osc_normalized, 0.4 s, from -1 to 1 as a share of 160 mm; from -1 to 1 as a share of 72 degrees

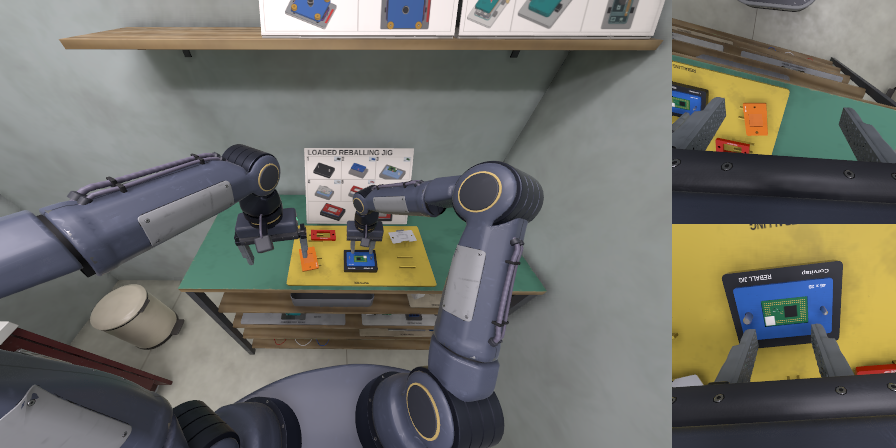R 503 -174 64, 0 0 -100, 18 98 0, 51. L 370 71 266, 0 0 -100, 0 100 0, 110. Base. Camera 52 -13 685, 68 -11 -72, -15 -99 0

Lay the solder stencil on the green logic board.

[0.150, -0.375, 0.046, -0.001, 0.001, -0.384, -0.15, 0.000, 0.000, 0.000, 0.000, 0.000, 0.000, -1.00, 0.000, 0.000, 0.000]
